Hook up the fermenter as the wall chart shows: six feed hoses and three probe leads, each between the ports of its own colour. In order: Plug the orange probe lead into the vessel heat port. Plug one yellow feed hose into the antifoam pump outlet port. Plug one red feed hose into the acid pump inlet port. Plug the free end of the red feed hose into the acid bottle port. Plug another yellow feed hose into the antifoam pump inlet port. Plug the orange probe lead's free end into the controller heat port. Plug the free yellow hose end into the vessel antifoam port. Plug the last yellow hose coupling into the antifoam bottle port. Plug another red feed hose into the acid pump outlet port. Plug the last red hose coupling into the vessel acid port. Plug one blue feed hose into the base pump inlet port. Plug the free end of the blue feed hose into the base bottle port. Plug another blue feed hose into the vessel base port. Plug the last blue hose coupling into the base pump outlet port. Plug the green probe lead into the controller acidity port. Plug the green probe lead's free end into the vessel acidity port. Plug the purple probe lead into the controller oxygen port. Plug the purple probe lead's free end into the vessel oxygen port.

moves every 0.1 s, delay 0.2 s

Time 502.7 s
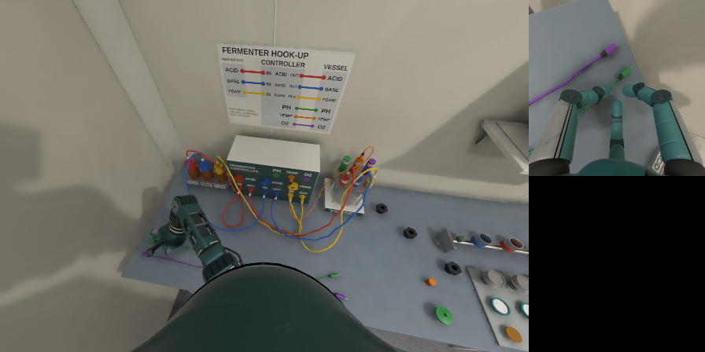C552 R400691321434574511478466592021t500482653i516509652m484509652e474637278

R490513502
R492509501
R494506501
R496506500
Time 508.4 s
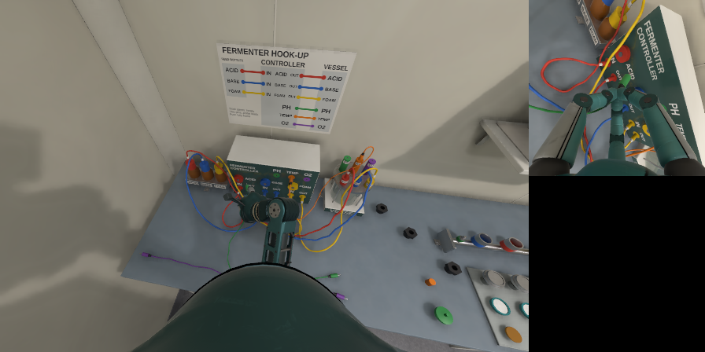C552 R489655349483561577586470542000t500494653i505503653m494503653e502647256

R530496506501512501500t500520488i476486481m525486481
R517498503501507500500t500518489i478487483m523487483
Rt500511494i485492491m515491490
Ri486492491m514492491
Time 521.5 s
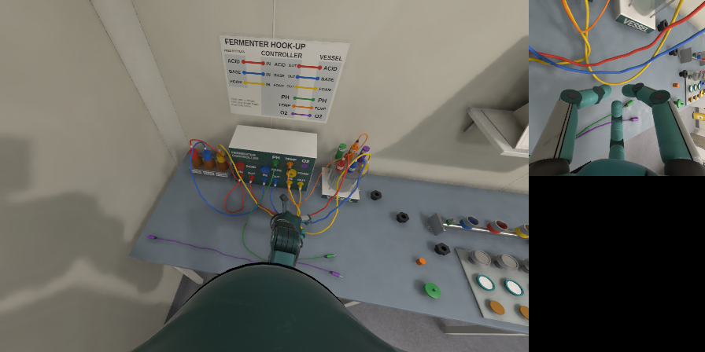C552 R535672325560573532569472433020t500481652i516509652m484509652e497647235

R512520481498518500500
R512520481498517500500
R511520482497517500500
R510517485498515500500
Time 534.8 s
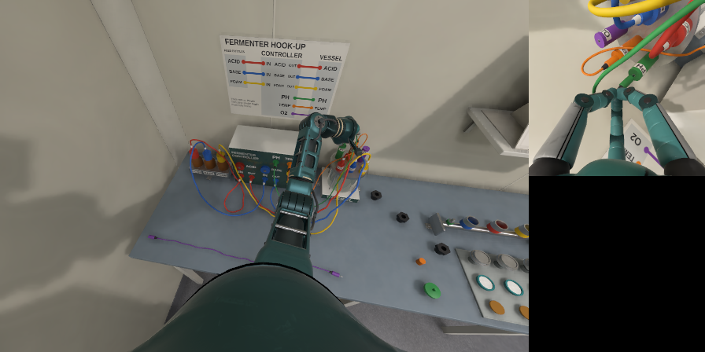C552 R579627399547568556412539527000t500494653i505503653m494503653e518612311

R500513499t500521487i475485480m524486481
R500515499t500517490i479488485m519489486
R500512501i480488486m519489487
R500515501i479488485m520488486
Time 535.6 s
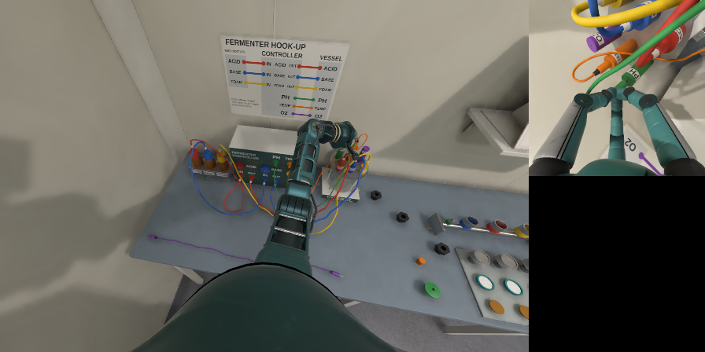C552 R578631399548567557412539528000t500493654i505503653m493504653e518614310

R501521499t500523486i475485480m526485480
R502521500i474485479m527485479
R502518502t500524485i473485478m528484478
R501518502t500525484i473484477m528484477
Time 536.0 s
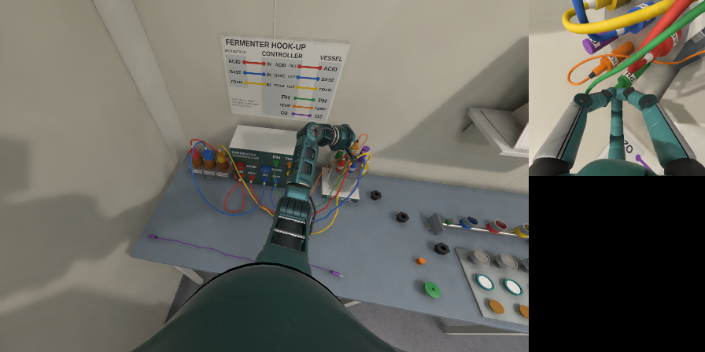C552 R578633399548566557412539528000t500493654i505503653m493504653e518616309

Rt500526483i472484475m529483475
R501518501t500527482i471483474m530483474
Rm531482474
Rt500528481i470482472m532482472
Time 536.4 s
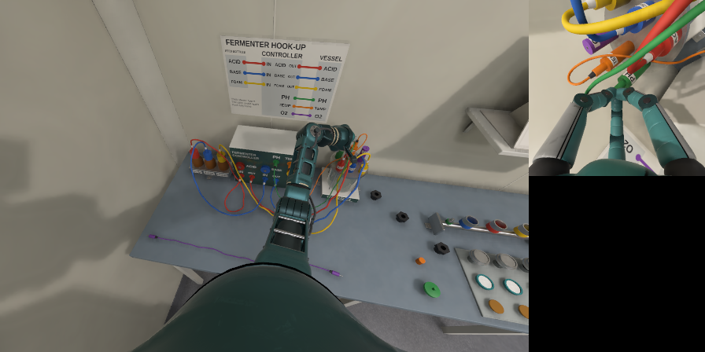C552 R578633399548566558412539528000t500493654i504503653m493504653e518616310

hold
Rt500529480i469482471m533481471
R501517501m532481471
R500509500t500520486i478487481m524486480
R500500500t500502495i497498494m505497493
R500498500t500489499i512507500m491505499
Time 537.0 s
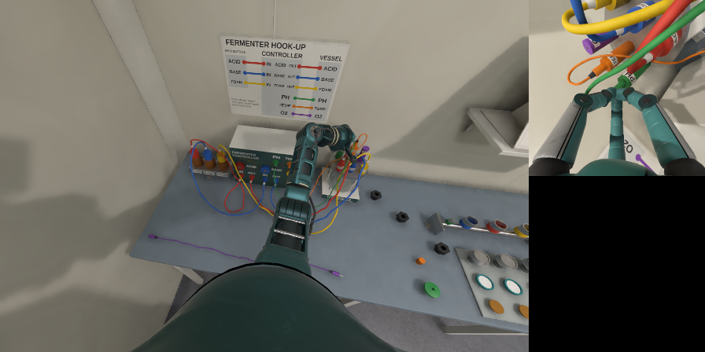C552 R578633399548566557412539528000t500493654i504502653m493504653e518616309

R499496500t500499500i503502501m499500500
R498492497t500494502i506504502m495503502
R496492495t500491501i507504501m493504501
R494494492t500483500i512507500m488507500
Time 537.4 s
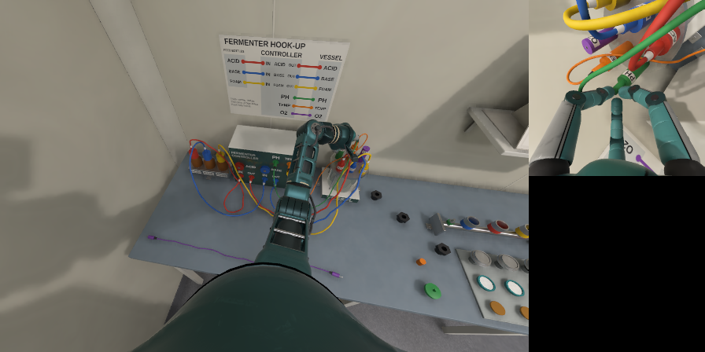C552 R577632397547569555412539527008t500488652i510506652m489506652e517615308

R491495489t500488500
R490493488t500495500i507504500
R491491490
R495495493
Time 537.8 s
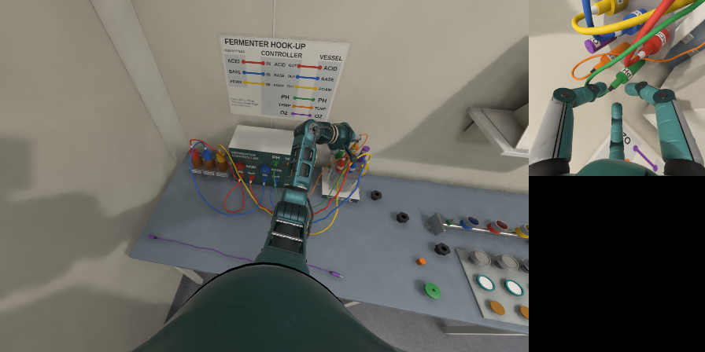C552 R574629393547569555412539527034t500473653i521512653m479512652e515618306

R498498498
hold
hold
hold
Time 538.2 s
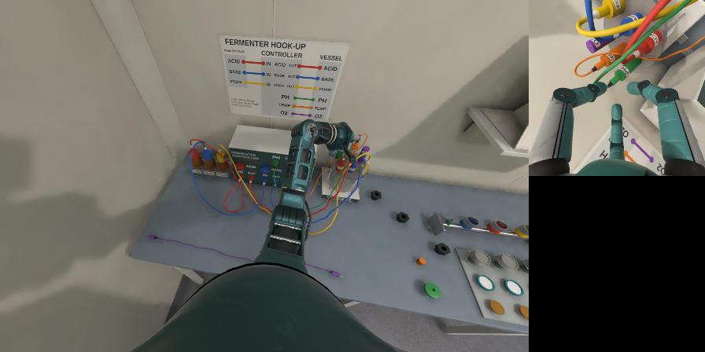C552 R572627391547569556412539527036t500473653i523513653m477513652e515620305

hold
R500500499
R500499499
R497493497
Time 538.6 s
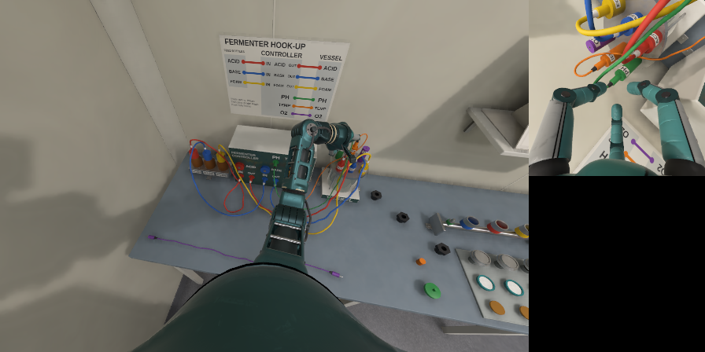C552 R572627391547569555412539527036t500473653i523513653m477513652e514620305

R493486495
R488480492
R484477489500500501500t500503500i498499500m502499500
R480484490501499505500t500506500i495497500m504498500
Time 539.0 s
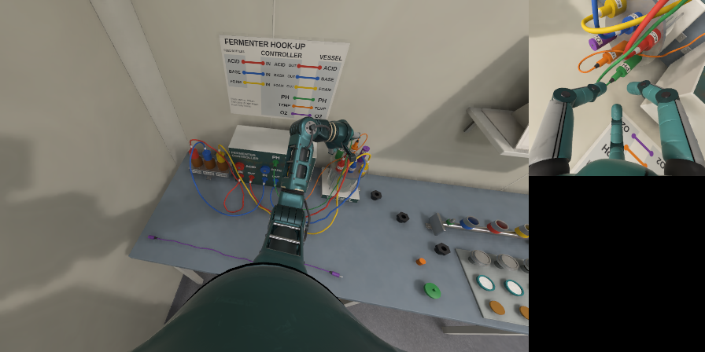C552 R570623389547569555412539527036t500473653i523513653m477513652e514620305

R477494493501499510500t500506500
R475505494501499514500t500505500i495497500m504498500
R473512494502499517500t500503499i497498499m503498499
R471516491502499518500t500510495i487493494m513493494
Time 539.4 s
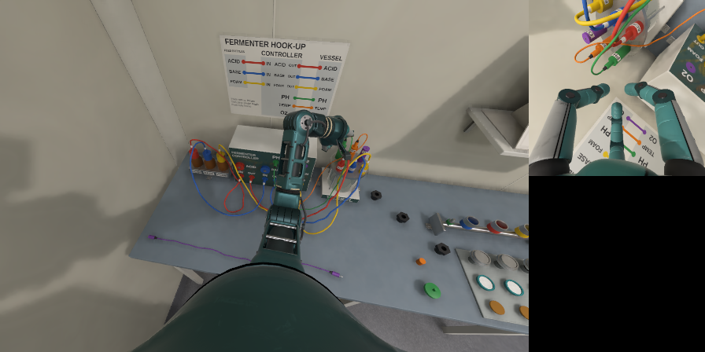C552 R560617386539572557408529527027t500479653i519511653m481511652e512620306

R471516489503499518500t500501500i499499500m501500500
R470516487503498518500t500506497i492495496m507496496
R469517485503498519500t500495502i505503503m496502503
R468518484504498519500
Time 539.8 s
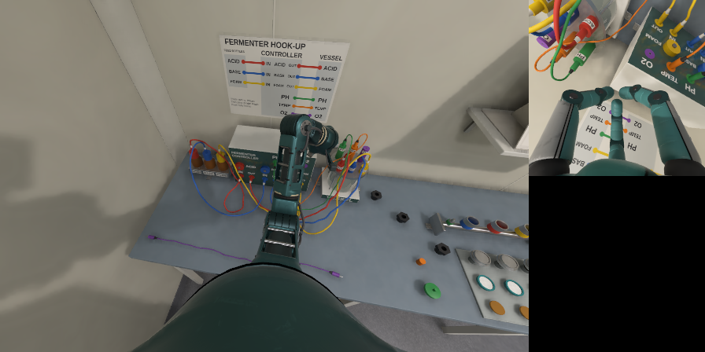C552 R549623382521577560404506526010t500486650i511506650m488507649e510623303

R467519482504498518500
R464519481504498518500
R460519480504498518500
R458518480504497518500
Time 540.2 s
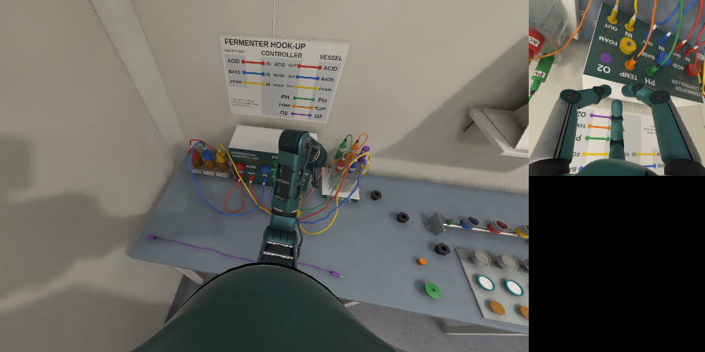C552 R531632374495575566406474522019t500481652i515509652m485509652e509630295

R456518481503498518500
R455517482502498518500
R454515483502498517500
R453514484501499517500
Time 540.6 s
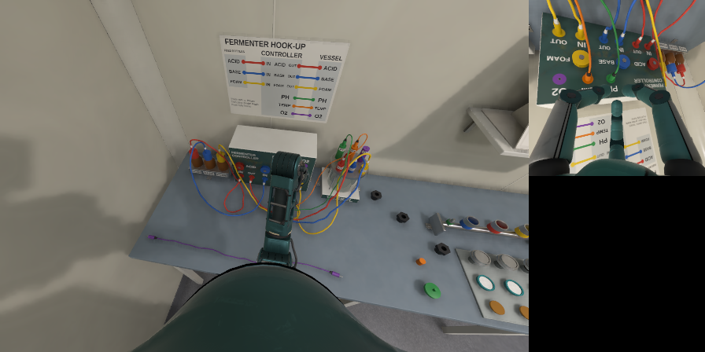C552 R512640366474567570416449518020t500481652i516509653m485509652e506638283

R453513484499499517500
R453513485497499517500
R452513486496500517500
R452513486494500516500
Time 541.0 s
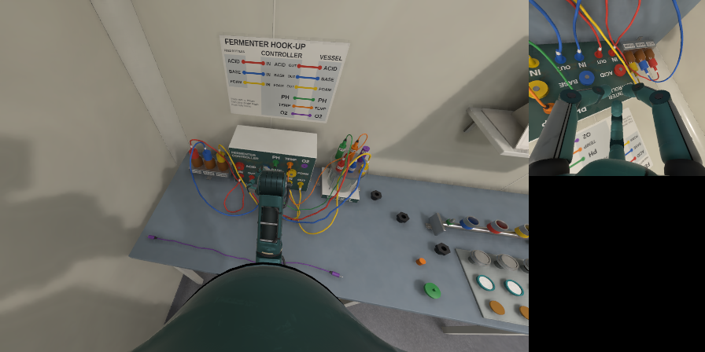C552 R491646359457558570432429517020t500481652i516509653m485509652e501643272

R452513486492500515500
R452514486490500514500
R453515487489500513500
R453517487488500512500
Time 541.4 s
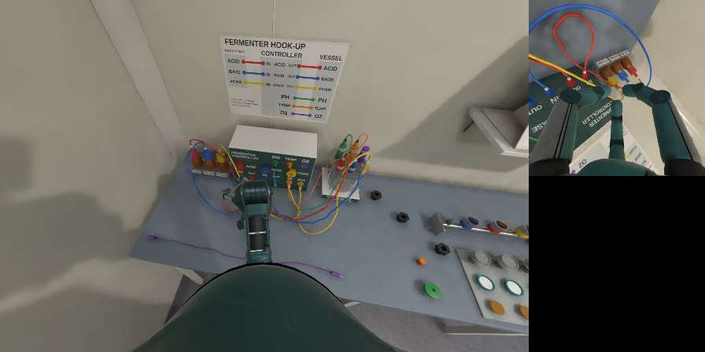C552 R469652352445553565450417525020t500481652i516509653m485509652e497645266

R453517486487500511500
R454518485485500509500
R455519485484500508500
R456520485483501506500
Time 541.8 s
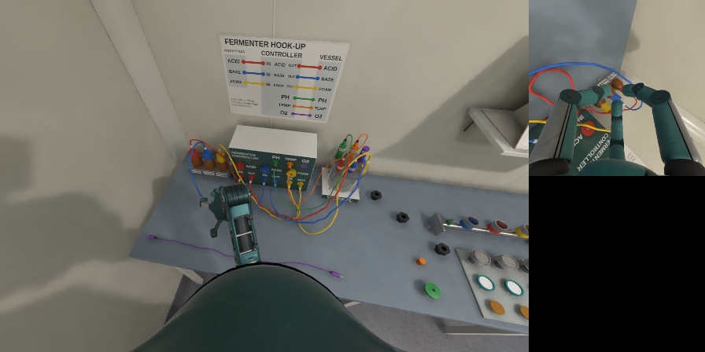C552 R447659346436554555466416542020t500481652i516509653m485509652e494645265

R456521484482501505500
R457522483482500503500
R459522483482500502500
R462523482482501501500
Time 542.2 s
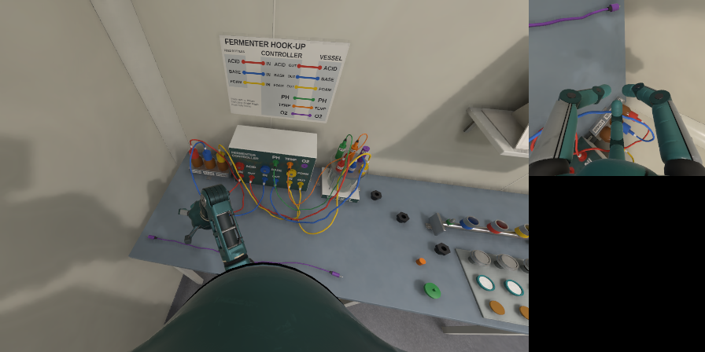C552 R427669338432561541473427563020t500481652i516509653m485509652e488643268

R464524482482502500500
R467525483482502500500
R470525484482503500500
R477522486485503499500
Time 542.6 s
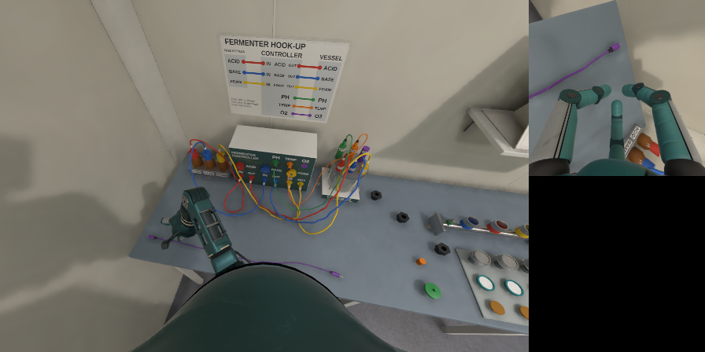C552 R411679330432569525476447581020t500481652i516509653m485509652e481640274

R484517489488503499500
R492510494
R498503498498500500500
hold
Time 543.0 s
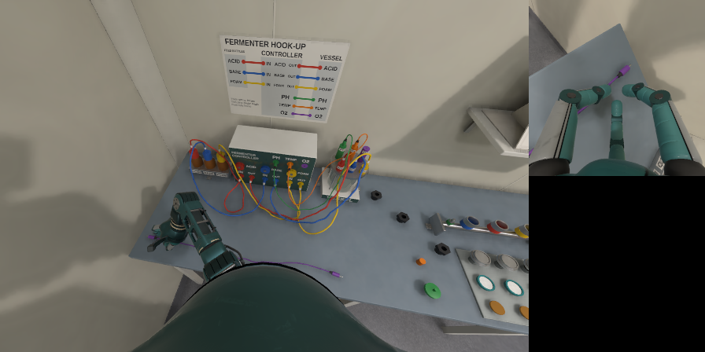C552 R401689324434574513480466592020t500481652i516509653m485509652e475636279

R501499500500500500500
hold
R499501501
R494506502
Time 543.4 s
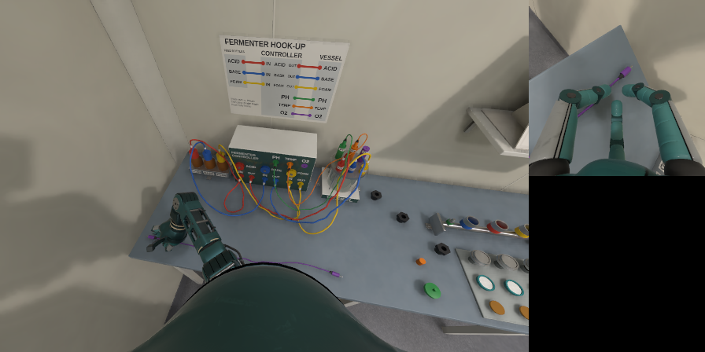C552 R401689324434574512479466592020t500481652i516509653m485509652e474636279

R489512503
R487515503
R486515503
R488513503
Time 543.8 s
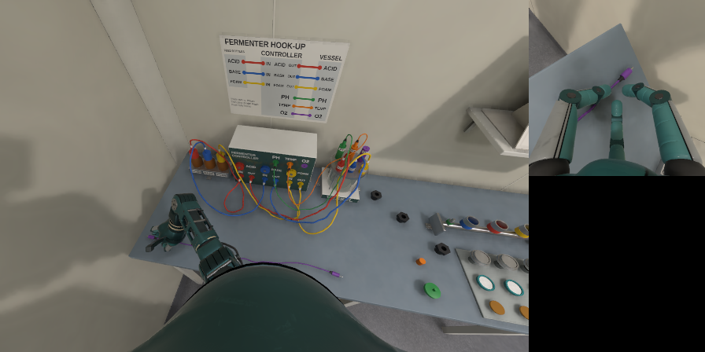C552 R398692325434574512479466592020t500481652i516509653m485509652e472634281

R492509502
R494507501
R495506501
Rt500498502
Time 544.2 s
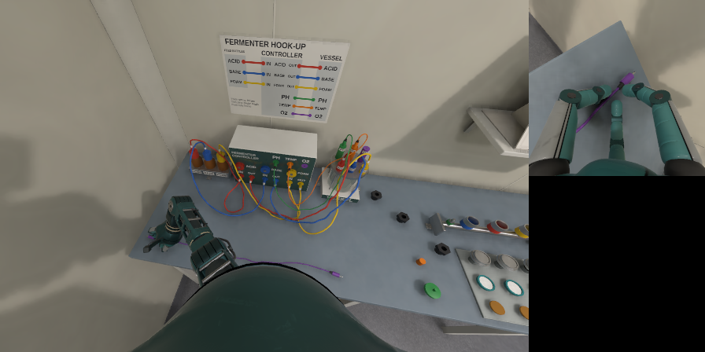C552 R393697326434574512479466592019t500482651i516509653m485509652e467630285

Rt500498502i498499500m501500501
Rt500501502i495497500m503498501
Rt500502502
Rt500502501i495497499m504498500
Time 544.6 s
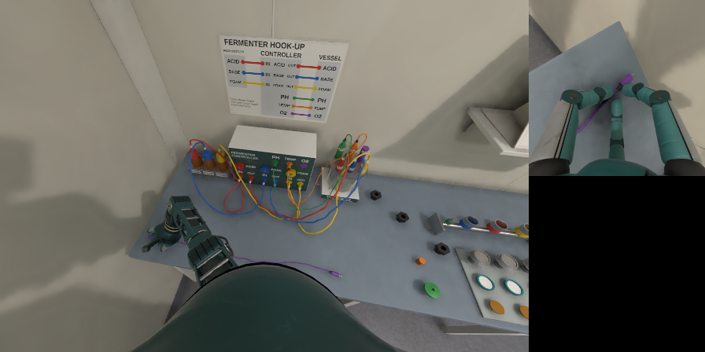C552 R392698326434574512479466592016t500485651i515509653m486508652e465628286

Rt500503501i495497499m504498500
Rt500503501m504498500
Ri496498500m504498500
Rt500503501i497498501m504498500
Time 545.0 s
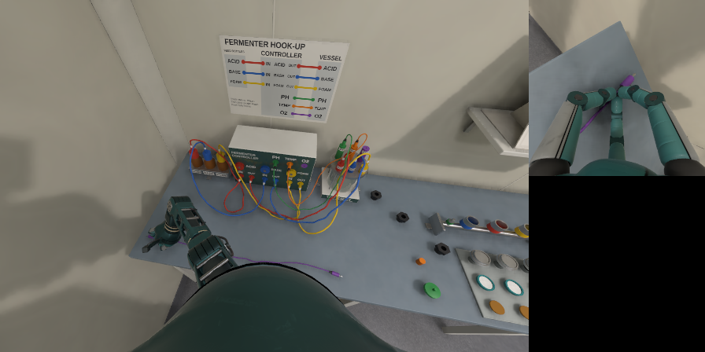C552 R392698326434574512479466592004t500490651i509505652m491505652e465628286

Rt500504500i496498500m505497499
Rt500501500i495497500m506497499
Rt500500499i494496499m502499499
Rt500504498i494497497m506497497
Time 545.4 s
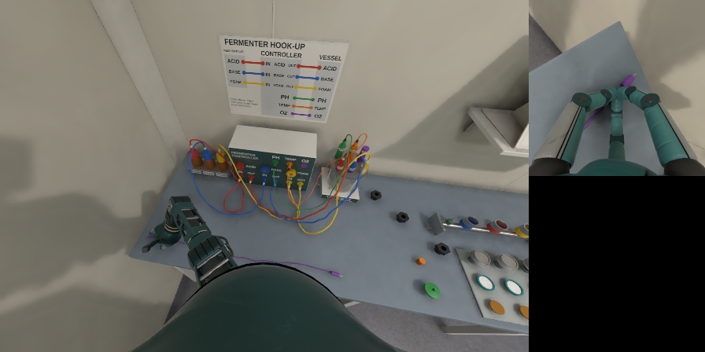C552 R392698326434574512479466592000t500492653i507504654m492505654e465629286

Rt500508496i491495493m510494494
R500497500t500509496i490494493m511494494
R500489500i491495494m510494494
R499475500i490494494m511494493
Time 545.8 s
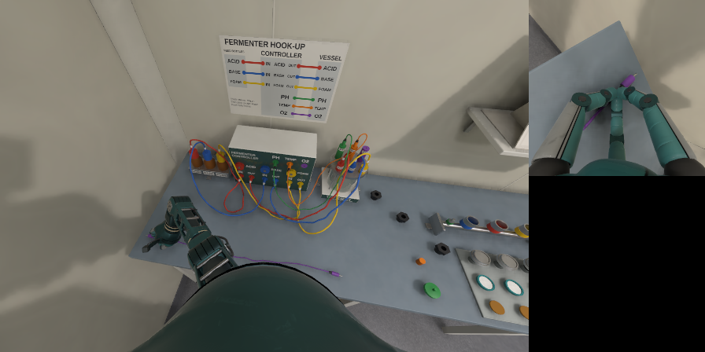C552 R392698326433574512479466592000t500492653i506504654m492504654e465629286

R500467499t500509496i489494493m512493493
R501476499t500510495i488493492m513493492
R501491499t500511495i487492492m514492492
Rt500512494i486492491m515491491
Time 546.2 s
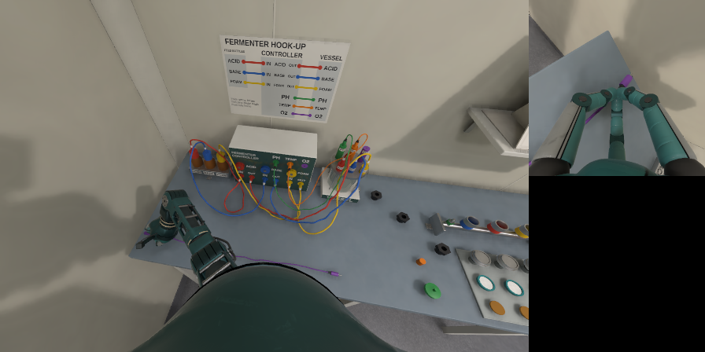C552 R392688326434574513479466592000t500492653i506503653m493504653e467631284

hold
hold
hold
hold
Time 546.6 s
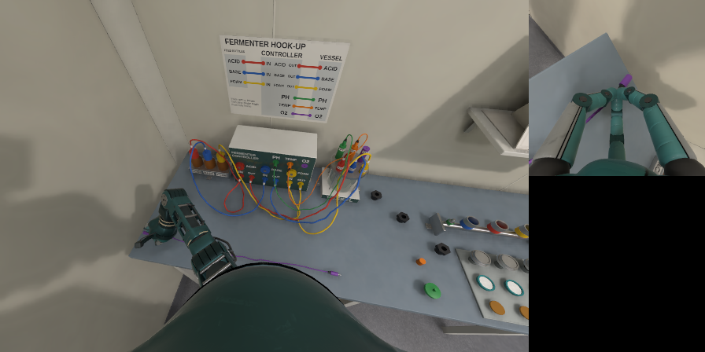C552 R392686326434574512479466592000t500492653i506503653m493504654e468631283

R506488504500504502500
R514476508499508503500
R522467511499511505500t500512493i485491490m516491489
R528462512500513506500t500514492i482490488m519489487
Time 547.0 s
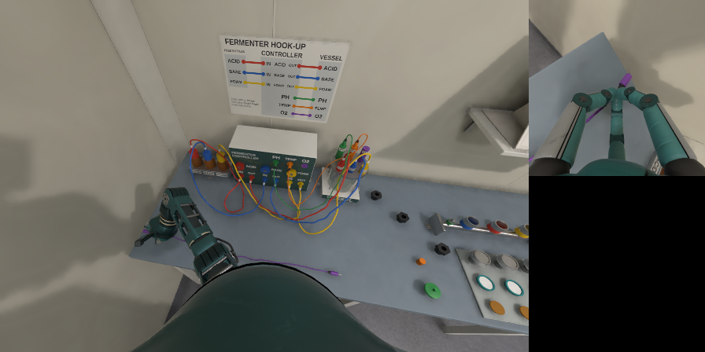C552 R393684327433573514482466592000t500493653i506503653m493504654e469632283

R533462513500513506500t500516490i479488485m521488484
R536464514500514507500t500518489i478487483m523487482
R540468515500514507500t500520488i476486481m525486481
R543473515500514506500i475485480m525485480
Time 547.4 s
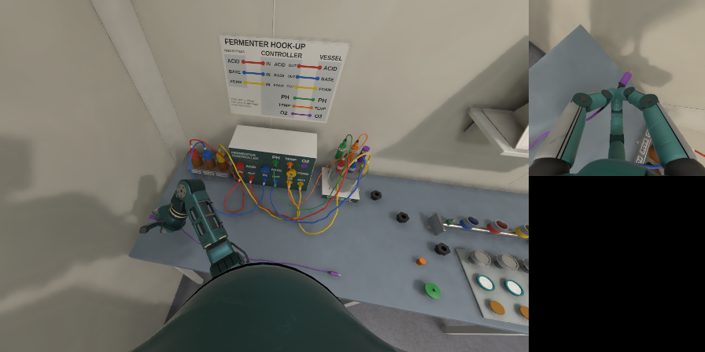C552 R407666333431567528505466594000t500493652i505503653m494503653e478637279

R545479515499515505500t500521487i474485479m526485479
R547483514499515505500t500522486i473485478m527484478
R549488513500515505500
R550493513500515505500
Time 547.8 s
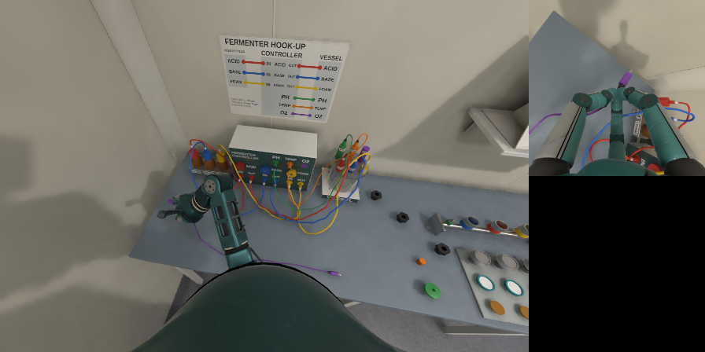C552 R424656339433562541526468591000t500493652i505503653m494503653e488641275

R551496513499515504500
R551497513499515504500
R551499512499515504500
R551499511499515504500
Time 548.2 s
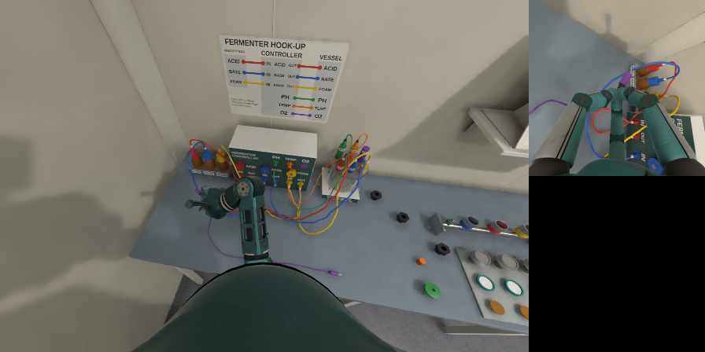C552 R449652346441558556550472582000t500493652i505503653m494503653e496644270

R552498510499515504500t500520488i475486481m525486481
R552497510499515503500t500518489i477487482m523487482
R551496509499514503500t500516491i480489485m520488485
R551494509500514503500t500518490i478487483m522487483
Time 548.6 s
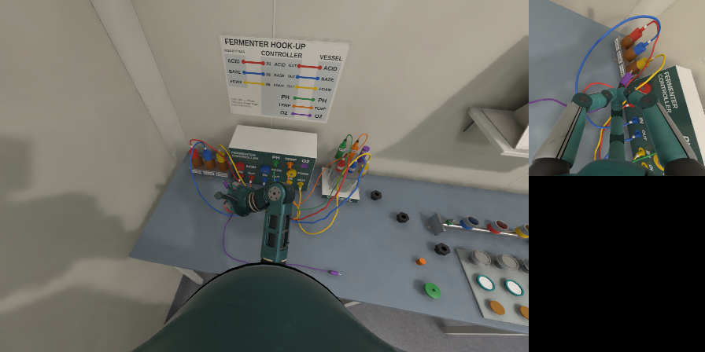C552 R473651351451555568569477569000t500493652i505503653m494503653e502645266

R551492509500514503500t500516491i480488485m520488485
R551491508499514503500t500518489i478487483m523487483
R551491507499513503500t500520488i475486481m525486481
R551492508499513503500t500518489i477487482m523487482
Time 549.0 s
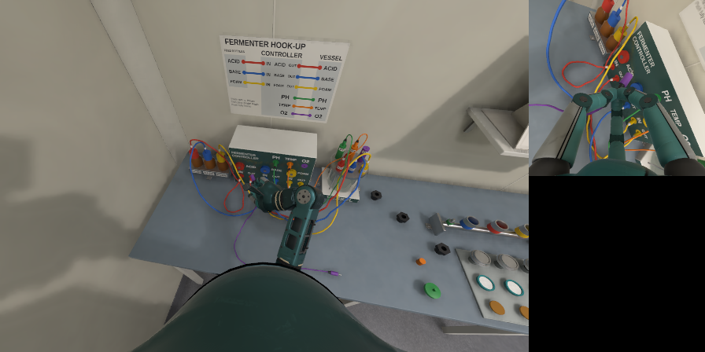C552 R496648355463554576583482553000t500493652i505503653m494503653e508644266

R551493509498513503500t500512493i484491489m516491489
R551496510497513503500t500511494i485491490m515491490
R548504513497513503500i486492491m514492491
R543512515496512503500
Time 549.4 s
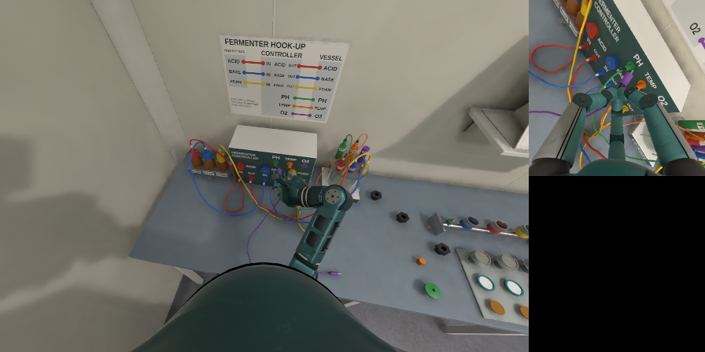C552 R519644359476554580592487536000t500493652i506503653m494503653e516642269

R533517514495510503500t500513493i483490489m517490489
R522519511496507502500t500515492i481489487m519489487
R511512506498504500500t500517490i479488484m522488484
R503504501t500519489i476486482m524486482
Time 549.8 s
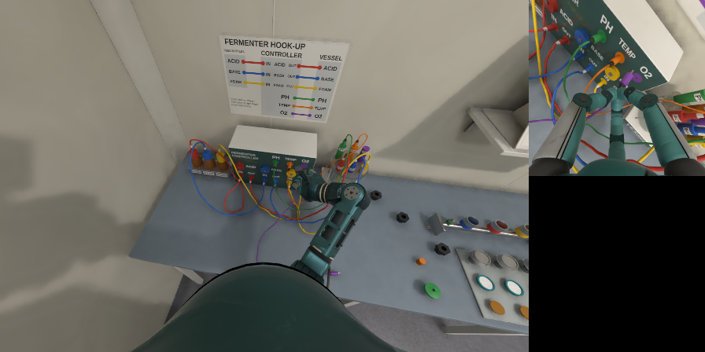C552 R536650364486558580597494522000t500493652i505503653m494503653e523639273

Rt500517489i478487483m522487483
Rt500511494i486492490m514492490
Ri486492491m514492491
hold
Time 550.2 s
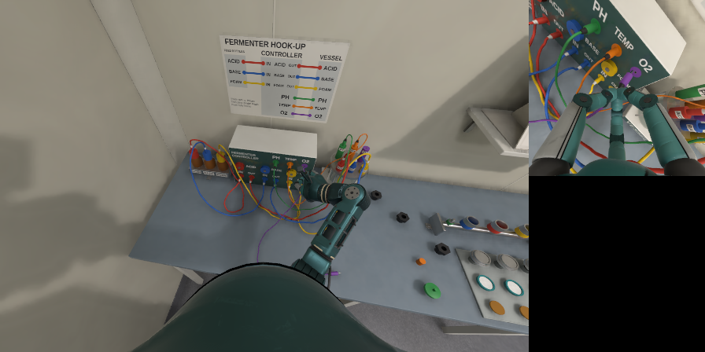C552 R538652365488559580598494519000t500493652i505503653m494503653e523638274

hold
R504500501
R507501501t500512493i483490489m516491489
Rt500513493m517490488
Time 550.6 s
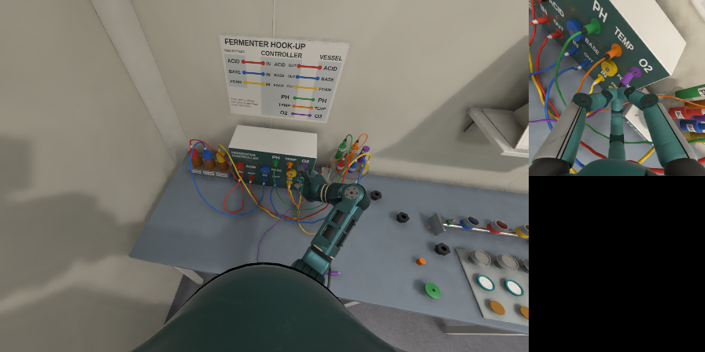C552 R538652365488559580598494519000t500493652i506503653m494504653e523638274

R501501501
R501503504
R502506507
R502506507
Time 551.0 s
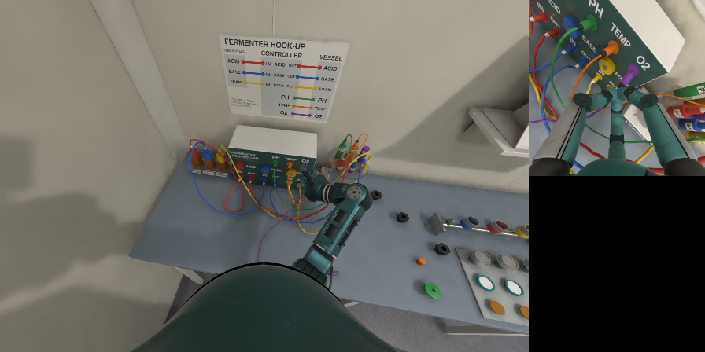C552 R540653366488559580598494519000t500493652i505503653m494503653e524638275

R501504505
R501503504
R501503503
R501503503
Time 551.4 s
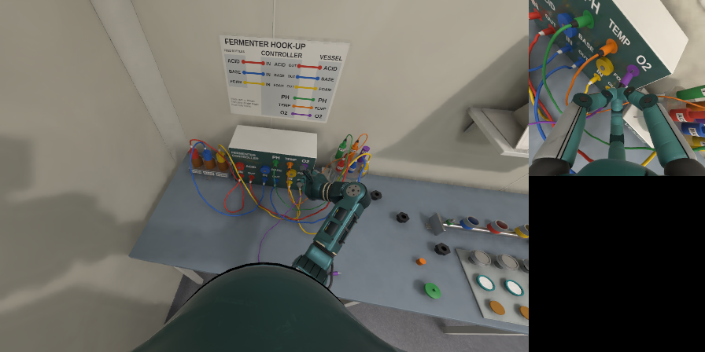C552 R541655369488559580598494520000t500493652i505503653m494503653e525637276

R501502503
R499499503
R497495502t500515491i480488485m520488485
R496493503500500500500t500518489i477487482m523487482
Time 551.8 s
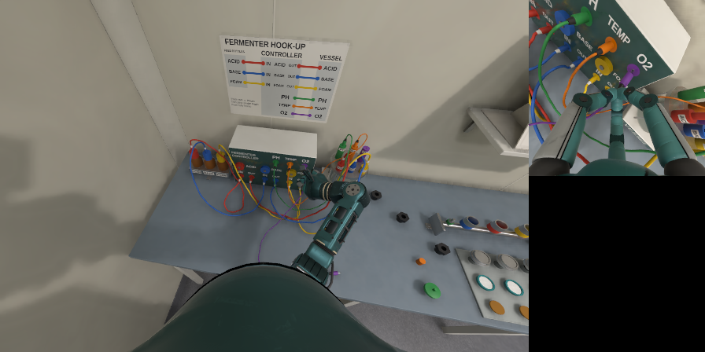C552 R541656370488559580598494519000t500493652i505503653m494503653e526636277

R496494504t500520487i474485479m526485479
R497496504t500523485i472484476m528484476
R499498503t500525484i469482473m531482473
Rt500526482i468482471m532482471
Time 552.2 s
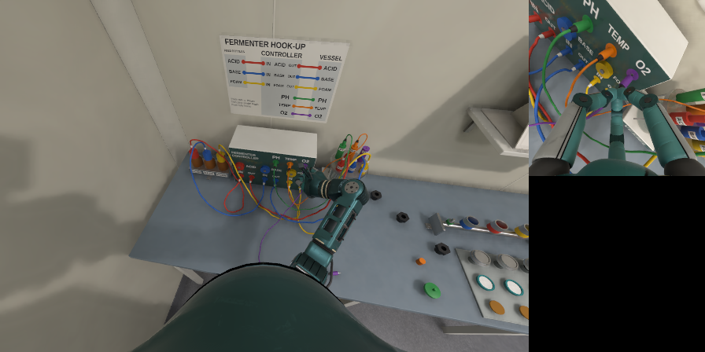C552 R539654370488560579598494519000t500494652i505503653m494503653e525636278

hold
hold
R501500505
R501499508
R501499509
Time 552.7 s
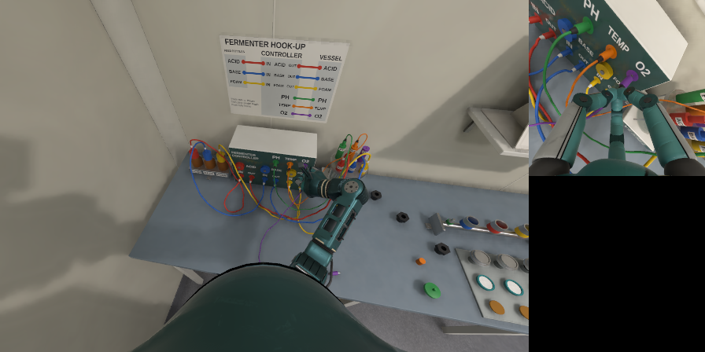C552 R539654371488560579598494520000t500494652i505503653m494503653e525636278

R501500509
R502499511
R502499513
R503499515
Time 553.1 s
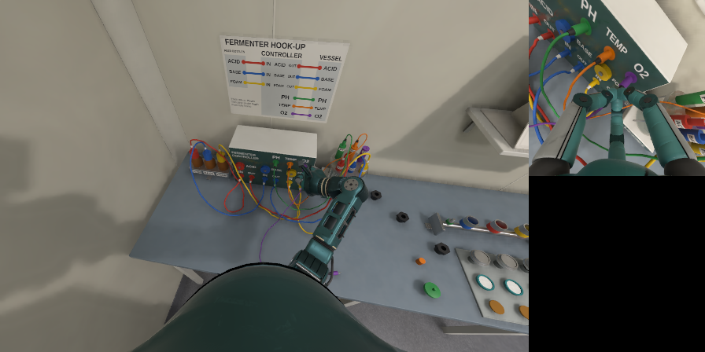C552 R540654373487560579598495520000t500494652i505503652m494503653e526635280

R503499517
R503500519i469482472
R503501520
R503498520
